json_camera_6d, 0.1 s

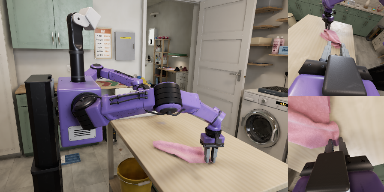R 308 295 923, -2 97 25, 100 0 9, 21. L 52 31 1167, 45 51 -73, -88 10 -47, 31. Base. Camera 1357, 2 -97 -24
{"right": {"position": [0.308, 0.295, 0.923], "rotation": [-0.092, -0.247, 0.965, 0.996, -0.001, 0.094], "gripper": 0.021}, "left": {"position": [0.052, 0.031, 1.167], "rotation": [0.169, -0.851, -0.496, -0.877, 0.100, -0.469], "gripper": 0.031}, "base": [0.000, 0.000, 0.000]}

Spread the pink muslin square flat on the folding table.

{"right": {"position": [0.304, 0.299, 0.923], "rotation": [-0.094, -0.247, 0.965, 0.995, -0.001, 0.097], "gripper": 0.018}, "left": {"position": [0.053, 0.031, 1.167], "rotation": [0.170, -0.851, -0.497, -0.877, 0.099, -0.470], "gripper": 0.031}, "base": [0.000, 0.000, 0.000]}
